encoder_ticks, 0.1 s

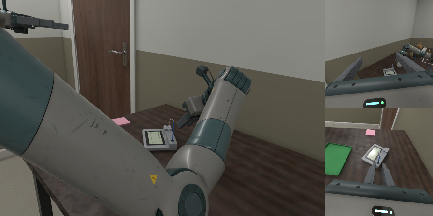R joints 33 25 -13 89 -112 86 -49, 697 -187 127, 27 67 -69, 93 -36 2, 23. L joints 12 43 22 118 -77 65 -26, 575 337 414, 63 -78 -7, -77 -63 10, 128. Torso joints 760. Camera 78 -583 444, 74 59 -34, 63 -77 4
2428,2329,1900,3057,769,3031,1485,23,2188,2532,2301,3394,1167,2783,1749,128,760

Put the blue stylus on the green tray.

2446,2318,1878,3028,758,3040,1483,23,2188,2532,2301,3394,1168,2783,1749,128,760
